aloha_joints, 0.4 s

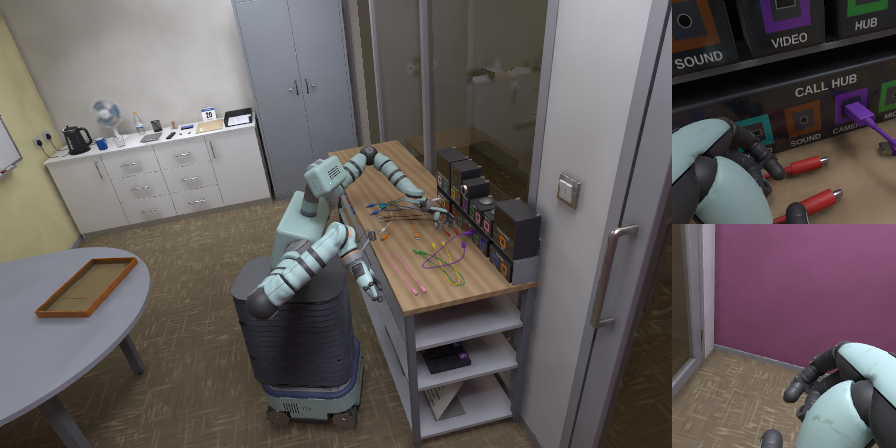R joints 137 129 -82 131 -153 129 -111, 427 -479 243, 52 6 -85, 10 -99 0, 15, tips 14 20 90, 14 59 92, 6 36 62. L joints 125 79 -121 109 -144 32 -60, 656 227 25, 23 -53 -81, -92 -40 0, 13, tips 15 -21 91, 14 -58 91, 5 -36 62. Torso joints 95. Base. Camera 529 -1403 1013, -19 85 -49, 98 14 -13
[2.178, 1.382, -2.105, 1.895, -2.508, 0.554, -1.054, 0.16, 0.015, -0.021, 0.091, 0.014, -0.058, 0.091, 0.005, -0.036, 0.062, 2.392, 2.244, -1.423, 2.281, -2.669, 2.245, -1.934, 0.19, 0.014, 0.020, 0.090, 0.014, 0.059, 0.092, 0.006, 0.036, 0.062, 0.095, 0.000, 0.000, 0.000]

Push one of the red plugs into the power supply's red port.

[2.083, 1.324, -2.044, 1.871, -2.620, 0.592, -0.964, 0.16, 0.015, -0.022, 0.091, 0.014, -0.058, 0.091, 0.005, -0.036, 0.062, 2.393, 2.245, -1.421, 2.281, -2.669, 2.247, -1.935, 0.19, 0.014, 0.019, 0.090, 0.014, 0.060, 0.092, 0.006, 0.036, 0.062, 0.095, 0.000, 0.000, 0.000]
